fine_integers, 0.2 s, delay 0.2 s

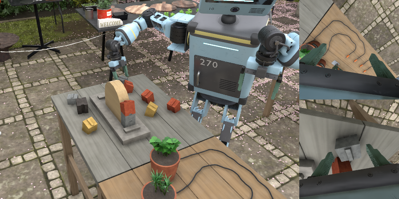R 100 -582 882, 3 31 -95, -99 14 1, 84. L 459 223 1219, 0 0 -100, 0 100 0, 110. Base. Camera 1465 262 1771, -76 -36 -55, -45 89 3
9992,-58175,88215,-18899,21896,3138,8353,45850,22318,121936,-16,31407,-34,11000,0,0,0

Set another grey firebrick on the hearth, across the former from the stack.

10021,-57955,86416,-18918,21918,3062,1919,45848,22359,121900,-20,31412,-34,11000,-4,5,1
